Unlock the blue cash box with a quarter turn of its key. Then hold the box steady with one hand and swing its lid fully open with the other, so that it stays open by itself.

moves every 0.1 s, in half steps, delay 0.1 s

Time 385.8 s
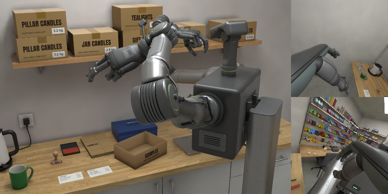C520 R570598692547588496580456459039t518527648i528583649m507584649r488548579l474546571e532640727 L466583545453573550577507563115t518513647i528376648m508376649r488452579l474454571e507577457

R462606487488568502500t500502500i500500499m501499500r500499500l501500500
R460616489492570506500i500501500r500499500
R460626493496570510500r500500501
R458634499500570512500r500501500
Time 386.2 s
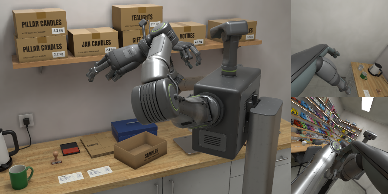C520 R562615689542586472558451435035t518529648i528582649m508583649r488547579l475546571e548657737 L466583545453573550577507563115t518513647i528376648m508376649r488452579l474454571e507577457

R456640506504568514500
R454642514508568514500
R453642522510566512500
R451642530510564512500
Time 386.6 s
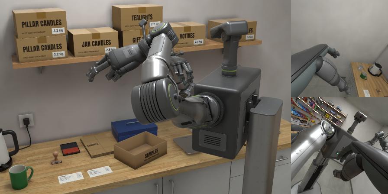C520 R553638688524588459530454417036t518529648i528583649m508583649r488548579l475546571e570673744 L466583546453573550577507563115t518513647i528376648m508376649r488452579l474454571e507577457

R449638540510562512500
R448636548510560510500
R446632558510558508500
R444628564510556508500
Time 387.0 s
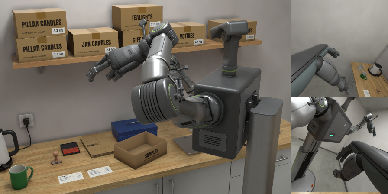C520 R544662694506591459500458409036t518529648i528583649m508583649r488548579l475546571e593684745 L466583546453573550577507563115t518513647i528376648m508376649r488452579l474454571e507577457

R442624570508554506500
R443622576506552506500
R443620580502550506500
R445618584502550506500
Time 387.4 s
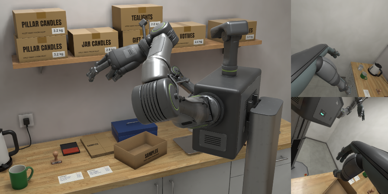C520 R533683705492592462472461412036t518529648i528583649m508583649r488548579l475546571e608692742 L466583546453573550577508563115t518513647i528376648m508376649r488452579l474454571e507577457

R447618584500550506500
R449618584498550504500
R453614578496548506500
R458610570496546506500
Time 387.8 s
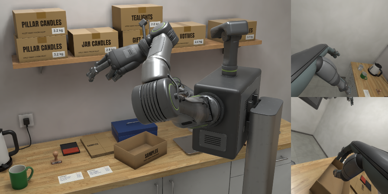C520 R523703719480591464449459424036t518529648i528583649m508583649r488548579l475546571e616698737 L466583546453573550577508563115t518513647i528376648m508376649r488452579l474454571e507577457

R468598555496542506500
R477584539496538506500
R487554522498526504500
R494526510
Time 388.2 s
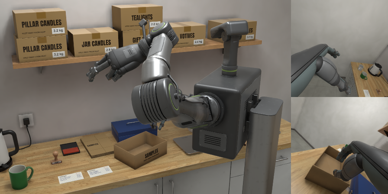C520 R516721729470589467433455441036t518529648i528583649m508583649r488548579l475546571e620704731 L466583546453573550577508563115t518513647i528376648m508376649r488452579l474454571e507577457

hold
hold
hold
hold
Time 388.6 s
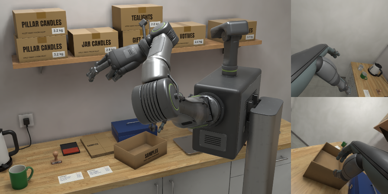C520 R515725730467589469430455445036t518529648i528583649m508583649r488548579l475546571e622705729 L466583546452573550577508563115t518513647i528376648m508376649r488452579l474454571e507577457

hold
hold
R504494498
hold
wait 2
